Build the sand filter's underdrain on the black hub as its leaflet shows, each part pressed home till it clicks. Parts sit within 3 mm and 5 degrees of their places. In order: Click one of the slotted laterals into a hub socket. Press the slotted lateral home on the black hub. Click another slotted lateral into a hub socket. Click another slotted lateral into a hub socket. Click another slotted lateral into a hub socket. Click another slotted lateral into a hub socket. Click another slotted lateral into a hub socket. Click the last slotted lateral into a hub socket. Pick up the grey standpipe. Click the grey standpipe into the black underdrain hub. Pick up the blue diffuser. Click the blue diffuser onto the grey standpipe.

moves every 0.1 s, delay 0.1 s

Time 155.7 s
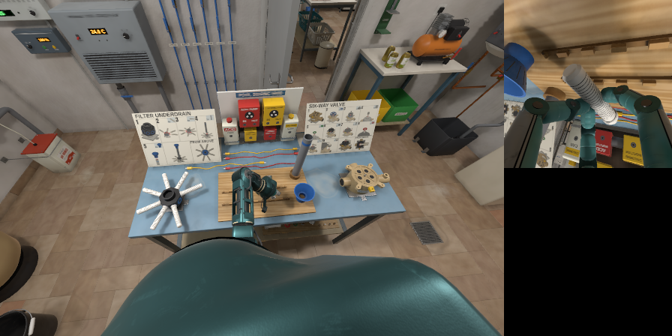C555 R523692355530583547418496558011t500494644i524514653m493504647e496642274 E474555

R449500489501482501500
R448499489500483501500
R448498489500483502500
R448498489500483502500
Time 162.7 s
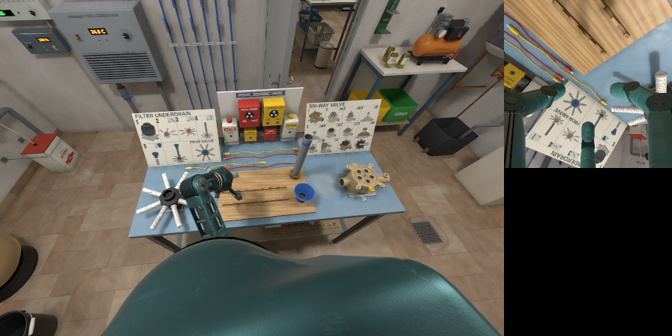C555 R472663350488585551406506466064t500459652i535520653m465520652e487645262 E474555

R549477519502499492500
R549477518501499492500
R548476518501499491500
R549476518500498491500
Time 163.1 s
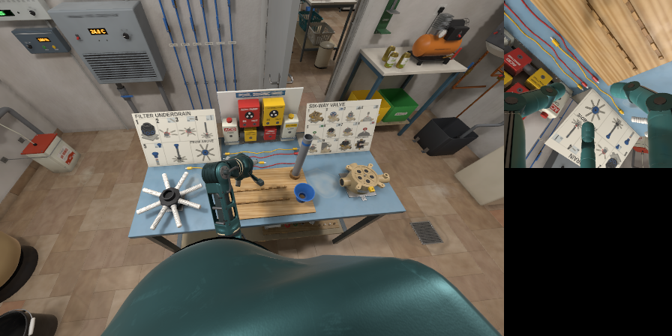C555 R493653358496586552408517465065t500459652i535520653m465520652e490644268 E474555

R549476518500498492500
R549476518500498492500
R549476518499498492500
R549476518499498492500
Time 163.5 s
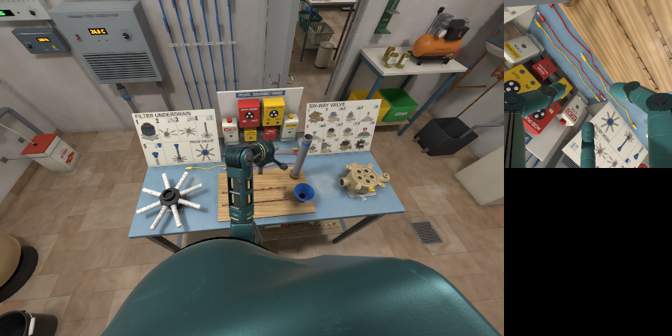C555 R514643366505586551412528461065t500459652i535520653m465520652e495641277 E474555

R549476518498498493500
R550477517497498493500
R550477517496498493500
R550477517496497494500
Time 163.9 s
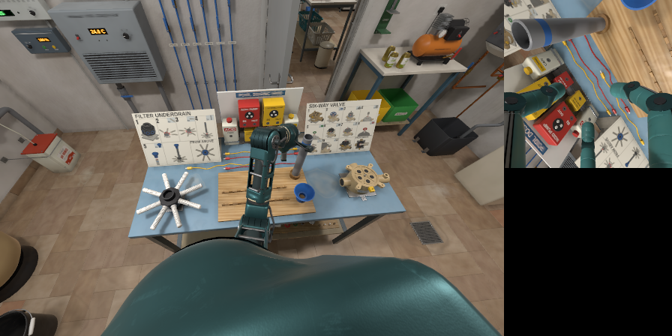C555 R535633373512587548417535457065t500459652i535520653m465520652e504635289 E474555

R550478516495497495500
R548482515495497495500
R543487514495498496500
R532496512496498497500
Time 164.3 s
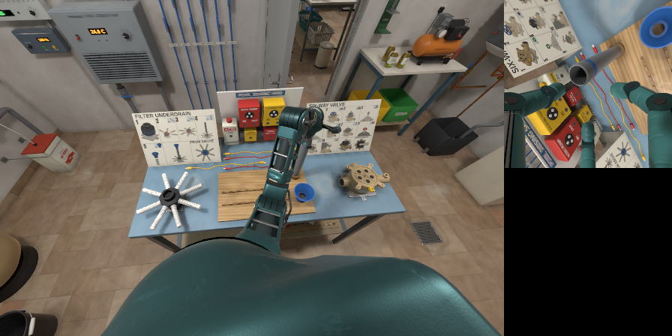C555 R556625379516590541421537450065t500459652i535520653m465520652e515625299 E474555

R520503509
R509506506
R502504503
hold
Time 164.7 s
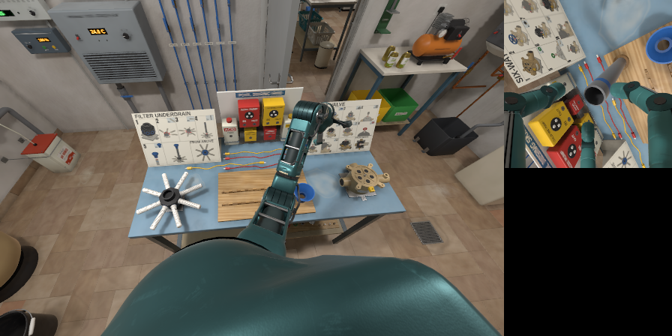C555 R563626383517591539423537448065t500459652i535520653m465520652e520620302 E474555

R499501500500500500500
hold
hold
R498507504
R497514507
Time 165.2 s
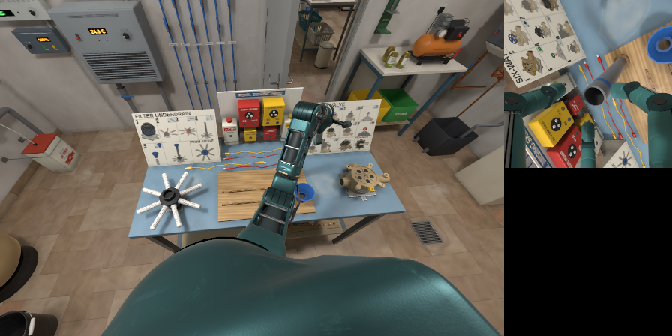C555 R563626383517591539423537448065t500459652i535520653m465520652e520620302 E474555

R497521505
R499524502
R500525500
R500522500t500502500i497498500m502499500
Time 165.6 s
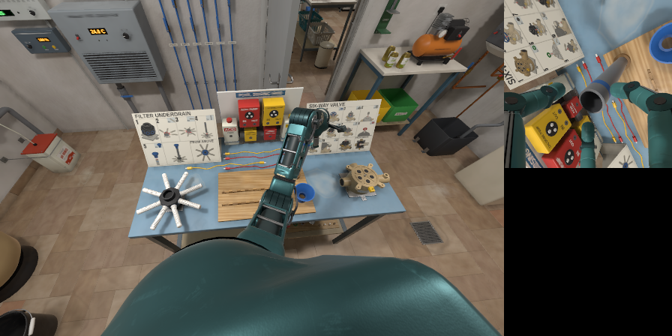C555 R563636385517591539423536448065t500459652i535520653m465520652e518623300 E474555

R500519499t500504500i495497500m504497500
R500514500t500504500
R500509500t500504500i495497500m504497500
R500504500t500504500i495497500m504497500
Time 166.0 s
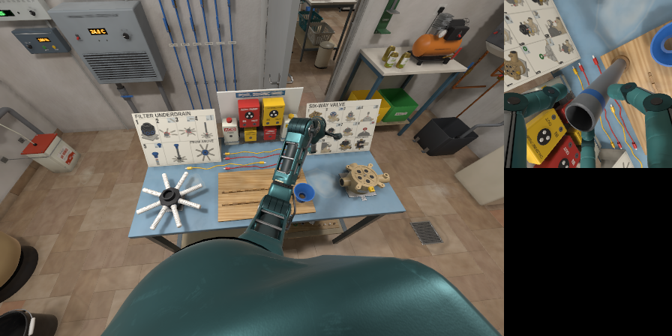C555 R563642385517591539423537448057t500462652i531518653m468518652e518625298 E474555

Rt500504500i495497500m504498500
Rt500504500i495497500m504497500
R500500500t500504500i495497500m504498500
Rt500504500i495497500m504497500
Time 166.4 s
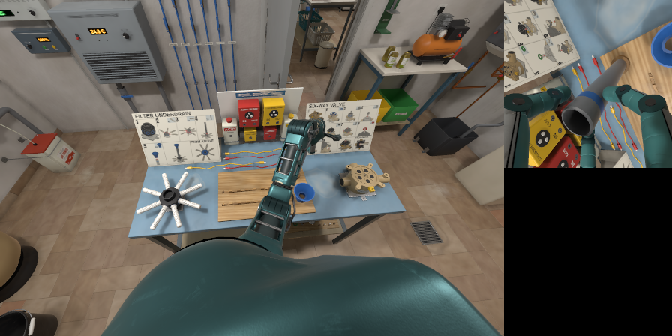C555 R563643385517591539423537448046t500467652i526515653m473516652e518625297 E474555

Rt500504500i495497500m504497500
Rt500504501i500500499m500500499
Rt500499500i498499499m502499499
Rt500512495i482490491m518490492
Rt500524488i467481480m533481481
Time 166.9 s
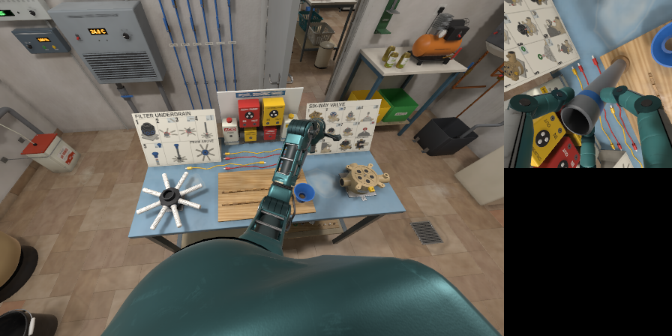C555 R563644385517591539423537448040t500471653i523513653m475515652e518625297 E474555

Rt500533481i459476468m541476469
R499496500t500532482
R499493500
R500489501t500530483
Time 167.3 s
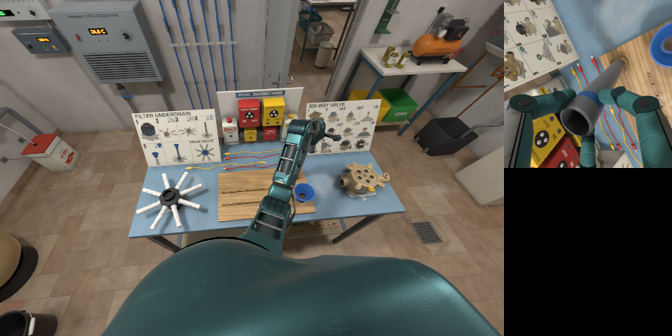C555 R563644385517591538422536448035t500474651i521512652m476514652e518625298 E474555

R500488501
R500485500
R500483500
R500482500
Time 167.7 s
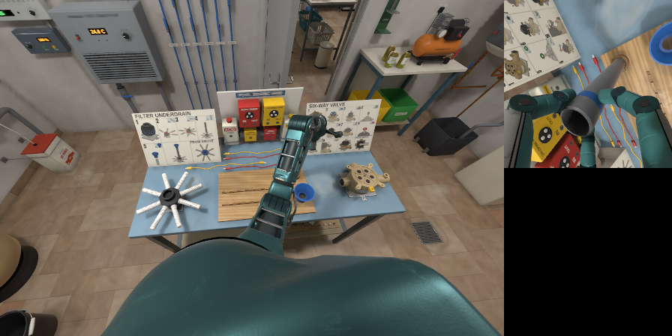C555 R562639385517591538422536448035t500474651i521512652m476514652e518623299 E474555

R500485499
R500491499
hold
hold
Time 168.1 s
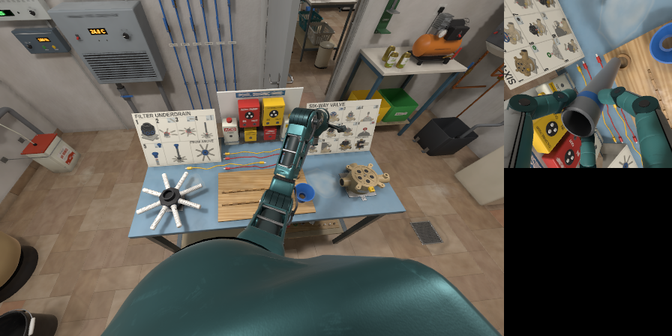C555 R563633385517591539423537448034t500475650i520512652m476514652e519622301 E474555

R494491499500499499500
R486484497501498499500
R472484494503495499500
R459490491504493499500
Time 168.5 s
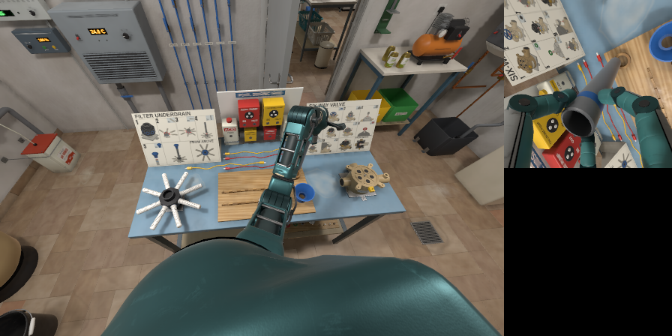C555 R560630384517590540424538447034t500475650i520512652m476514652e518622301 E474555

R450494489503491499500t500529485i460478468m541476468
R447495488503490499500
R446496488503490499500i460478468
R446495488503490499500i460479468
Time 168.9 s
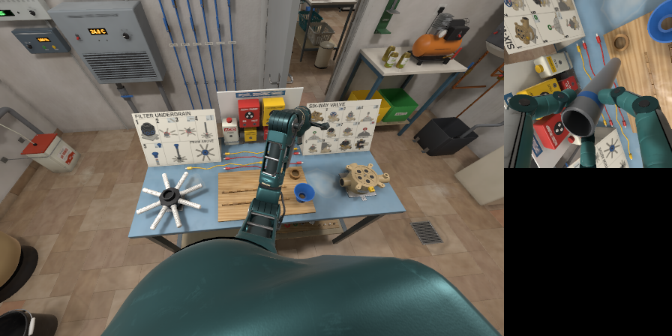C555 R541626381514588546431542441034t500475651i520512652m476514652e510628297 E474555

R447494488502489500500i460479468
R448493487501489500500i460479468
R447493487501490500500i460479468
R447493488501490500500i460479468
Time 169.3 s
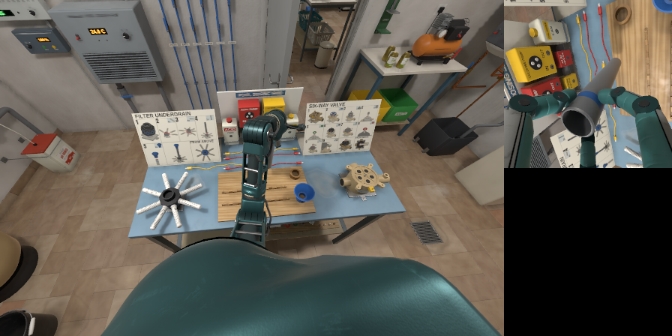C555 R519624376507586551441545433034t500475651i520512652m476514652e500633292 E474555

R447493488500489501500i460479468
R448493487500489501500t500528485i460479468
R448493487500489501500i460479468
R448494487500489500500i460479468
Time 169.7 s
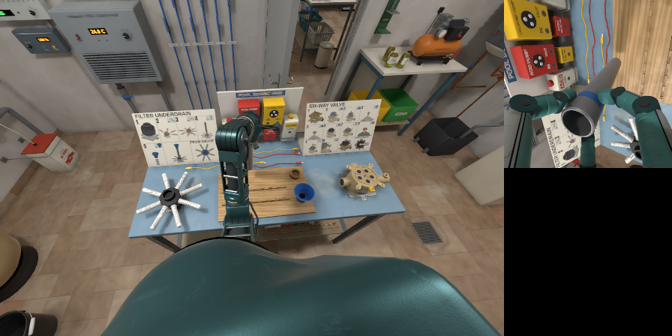C555 R496621370500585552452545425034t500475651i520512652m476514652e492634290 E474555

R448494486499489500500i460479468m542477468
R448494486499489501500i460479468
R447494486499489501500i460479468
R448494486499489500500i460479468m542477468
